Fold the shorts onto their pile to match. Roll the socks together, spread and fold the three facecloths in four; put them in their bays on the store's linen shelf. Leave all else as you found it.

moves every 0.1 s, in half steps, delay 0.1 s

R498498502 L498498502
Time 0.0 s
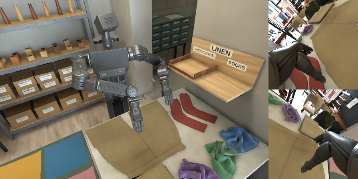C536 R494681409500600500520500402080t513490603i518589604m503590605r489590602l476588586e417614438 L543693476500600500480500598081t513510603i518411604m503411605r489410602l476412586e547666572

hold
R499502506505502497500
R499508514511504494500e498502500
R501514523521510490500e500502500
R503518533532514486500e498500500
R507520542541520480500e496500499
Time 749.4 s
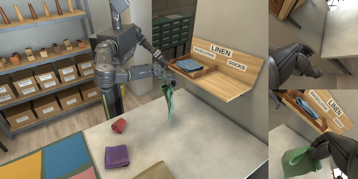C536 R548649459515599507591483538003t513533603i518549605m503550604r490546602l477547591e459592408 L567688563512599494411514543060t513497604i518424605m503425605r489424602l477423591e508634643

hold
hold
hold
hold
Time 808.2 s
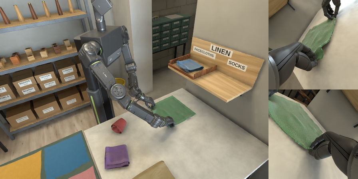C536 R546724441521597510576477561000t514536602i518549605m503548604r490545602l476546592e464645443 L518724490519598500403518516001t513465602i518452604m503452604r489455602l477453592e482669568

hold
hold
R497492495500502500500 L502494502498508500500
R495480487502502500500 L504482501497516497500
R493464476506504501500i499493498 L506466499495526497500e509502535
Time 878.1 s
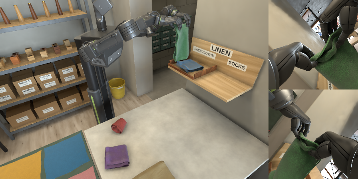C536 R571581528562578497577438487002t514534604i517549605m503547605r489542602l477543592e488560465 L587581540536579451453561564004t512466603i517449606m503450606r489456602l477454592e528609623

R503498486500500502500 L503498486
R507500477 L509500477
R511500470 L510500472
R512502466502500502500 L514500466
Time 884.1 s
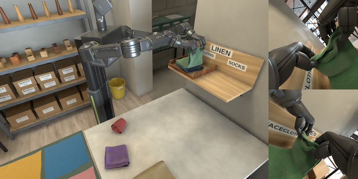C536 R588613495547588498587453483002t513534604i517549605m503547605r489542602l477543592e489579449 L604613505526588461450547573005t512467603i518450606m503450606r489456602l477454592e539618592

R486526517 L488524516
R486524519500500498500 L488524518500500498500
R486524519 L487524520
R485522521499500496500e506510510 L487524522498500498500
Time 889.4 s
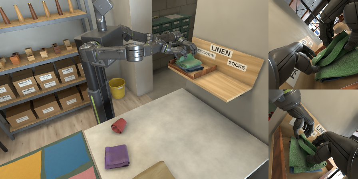C536 R578629514553585497583447483031t512518605i518561606m503561605r489562602l477564592e494588457 L596629523530585457451552570031t512482604i518439605m503439605r489438602l477437592e527625615

R474496517m500501500 L481496522m500499500r500499500
R474496517m500501500l500501500 L481496522i500499500m500498500r500498500l500499500
R474494515m500501500 L481494522
R474492515t500499500i500501500m500502500r500501500l500502500 L481490522t500502500i500498500l500498500
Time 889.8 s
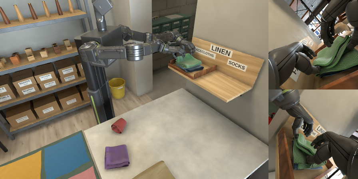C536 R574628517553585497583447483034t512516605i518563606m503563605r489563602l477565592e494588457 L593628527530585457451553570034t512484604i518438605m503437605r489437602l477436592e525624619

R476488515 L481488522
R476484515t500498500i500501500r500502500 L483484523m500499500r500499500l500498500
R479482514i500501500 L484480519
R479478510i500501500m500501500l500501500 L487480513t501501500i500499500m500499500r500499500
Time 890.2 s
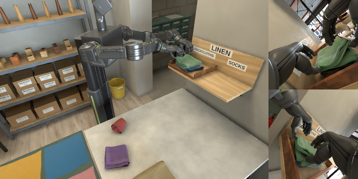C536 R571627519553585497583447483036t512515605i518564606m503564605r489564602l477566592e494587458 L591627530530585457451553570037t512485604i518436605m503436605r489436602l476434592e523623622

R483478504e499482504 L486478507
R484476500t501499500i500501500r500501500l500501500 L489476504t500501500i500499500m500499500r500499500l500499500
R486476497 L489474502t500501500
R486474499t500499500i500501500m500501500l500501500 L489474502t500501500i500499500m500499500r500499500
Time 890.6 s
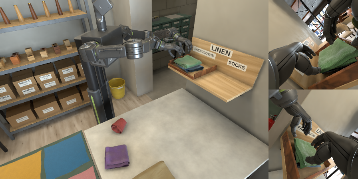C536 R569623520553585497583447483038t512514605i518565606m503565605r489566602l476567592e493584458 L589623532530585457451552570039t513486604i518435605m503435605r489435602l476433592e523621624

R486472499 L489472502
R486470499t500499500i500501500r500501500l500501500 L490470500t500501500m500499500r500499500l500499500
R488468497e495476497 L492468500
R490468498e494468501 L492468500
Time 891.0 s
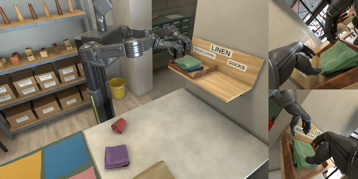C536 R567619520553585497583447483040t513513605i518566606m503566605r489566602l476568592e493581457 L588619533530585457451552570040t513487604i518434605m503434605r489434602l476432592e523619625

R493472496e493464503 L494470499
R492476498e494466507 L494476499
hold
hold
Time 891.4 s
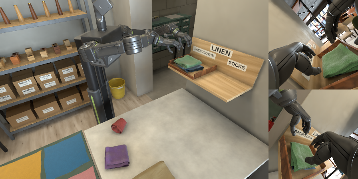C536 R566615520553585497583447483040t513513605i518566606m503566605r489567602l476568592e492577457 L588615533530585457451552570041t513487604i518434605m503434605r489434602l476432592e524618624

hold
hold
R483494482498498502500t500498500i500501500m500501500r500501500l500501500e488478487 L482490490498500498500t500501500i499499500m500499500r500499500
R467492464i500502500m500502500r500502500l500502500e476462470 L463482482t500502500i499498500r500498500l501499500
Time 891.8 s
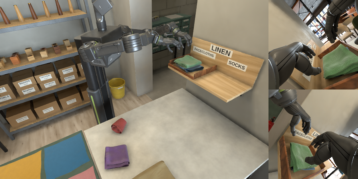C536 R566615520553585497583447483040t513513605i518566606m503566605r489567602l476568592e492575457 L588614533530585457451552570041t513487604i518434605m503434605r489434602l476432592e524618624

R447488441497496503500t500498500i500503500m500502500l501502500e461458444 L443472469497498495500i500498500
R432488426497496503500t500498500m500502500r501502500l501502500e451466426 L429468462495498495500i500498500m500499500l500498500
R426490416497494505500t500498500i500502500m500502500r501502500l500502500e440468417 L424468457493496494500t500501500
R425494412497494505500t500498500i500502500m500502500r500502500e431458421 L424474457493496496500t500501500m500499500r500499500
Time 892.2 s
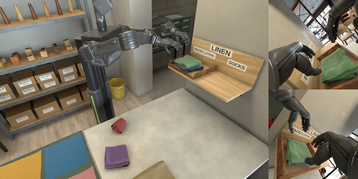C536 R558613511552585496584448486045t512510605i518569606m503568605r490569602l477571592e484568447 L580611528532584456452555568044t512489604i518432605m503432605r489432602l477430592e524618624

R427496414499494506500t500498500m500502500r500502500l500502500e425460424 L429482458493498496500
R431500415498494508500t500497500i500502500m500503500r500502500l500502500e423472424 L435490459493498496500t500501500i500499500m501499500
R433506416498494510500r500502500e419488421 L439498460
R435512414497492512500t500497500i499503500m500503500r500503500l500502499e417502420 L442504459497500497500m500499500
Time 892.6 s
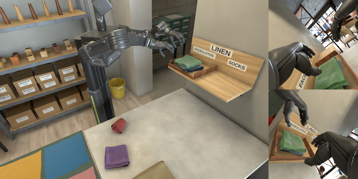C536 R547613498550587497586450489051t512508605i518571606m503571605r490571602l477574592e472563434 L569608521535581453452559565046t512490604i517431605m503432605r489431602l477429592e525621621

R437522414499492512500r500502500e415512422 L444510457497500497500
R437530414499492512500t500498500i500502500m500502500r500502500l500502499e413520428 L446514457497500497500r500499500l500499500
R439538415499492512500e412526434 L446518457497500497500
R441546415497492512500t500498500i500502500m500502500r500502500l500504499e409532437 L448522458497500497500t500501500
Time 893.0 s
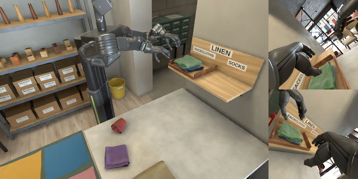C536 R539616486545589499589455493055t512506605i517573606m503573605r490574602l477573592e462565425 L562609515536580451453561564047t512490604i517431605m503431605r489431602l477429592e526625617

R443552416497492512500e410540443 L450524458
R444558418499492512500t500498500i500502500m500502500r500502500l499504499e407544447 L452528459497500497500i500499500m500499500
R444562418499494512500e409544456 L455532462497500497500
R444566418499494512500t500498500i500502500m500502500r500502500l500502499e408550461 L457534462497502497500r501499500
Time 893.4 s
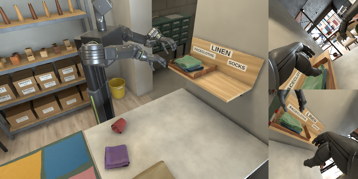C536 R529625470538592500592462498059t512504605i518575606m503576605r490576602l477577591e443572413 L553614508537578450454563563048t512491604i518431605m503431605r489430602l477428592e526633609

R444568420499492512500e401560464 L458536466497502497500
R444570420499492512500t500497500i500502500m500502500r500502500l500502499e398572469 L462538469497500497500t500501500r500499500l500499500
R445570423497492512500e399576476 L465540472497500497500
R445570423497492512500t500498500i500502500m501502500r500502500l499504498e406568488 L469540475497500497500
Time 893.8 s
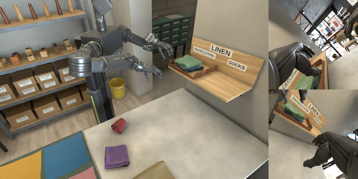C536 R520636457532595501595468502064t512501605i518577606m503578605r489578602l477576591e427583407 L547620502538576448455565562049t512491604i518430605m503430605r490429602l476428592e524640604

R443570424497492512500e405556494 L472542479497500497500
R443568424499492512500t500499500l499504498e410550501 L476542487i500499500m500499500
R443564426500492510500m500501500r500501500e415542506 L479544491
R440562428498492510500e422536512 L483544494502502500500t500501500r500499500
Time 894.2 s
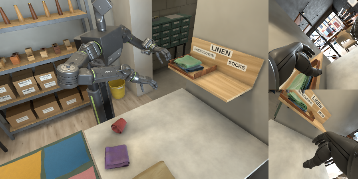C536 R511648445526597502596474507067t512499605i518579606m504579605r489579603l477577591e412592407 L543626498540575447456566561049t512492604i518430605m503430605r489429602l476427592e519645603

R438560427498492510500e427530515 L486548497503502503500
R438560427498492510500 L488550499505502505500
R438560427498490510500 L490556500507502506500
R436560427496490507500 L490560500509504506500i500499500m500499500l500499500
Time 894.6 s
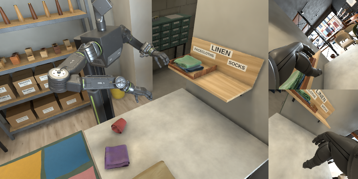C536 R501658433521598503597479511068t512499605i518579606m504580605r489580603l477578591e400596409 L541634498538576448455564562050t512492604i518429605m503429605r489428602l476427592e516648604

R435560424496490507500 L490564500509504506500
R434562426496490507500 L490566500509504506500
R434562426498490510500 L492572500509502506500
R434564428498490510500 L492576500509502506500t500501500r500499500
